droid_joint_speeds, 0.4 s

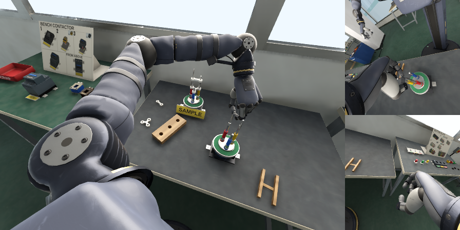R joints 26 132 -48 131 135 -19 -6, 360 -399 241, 0 26 -97, 100 0 0, 11, tips 17 28 106, 18 66 108, 6 43 74, -10 40 66, -21 39 59. L joints 94 47 -91 86 130 -87 -83, 496 187 227, 0 -1 -100, 53 85 -1, 0, tips 19 -38 106, 19 -54 108, 7 -45 63, -10 -43 55, -22 -41 51. Torso joints 674. Base. Head 50 47. Camera 102 61 606, 44 52 -73, 76 -65 0

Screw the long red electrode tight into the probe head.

[0.02, 0.01, 0.01, 0.00, 0.01, -0.03, 0.01, 0.89, 0.000, 0.000, 0.000, 0.000, 0.000, 0.000, 0.000, 0.000, 0.000, 0.000, 0.000, 0.000, 0.000, 0.000, 0.000, 0.17, -0.57, -0.28, -0.39, -0.09, -0.95, -1.66, 1.00, 0.000, 0.000, 0.000, 0.000, 0.000, 0.000, 0.000, 0.000, 0.000, 0.000, 0.000, 0.000, 0.000, 0.000, 0.000, -0.008, 0.000, 0.000, 0.000, 0.00, 0.00]
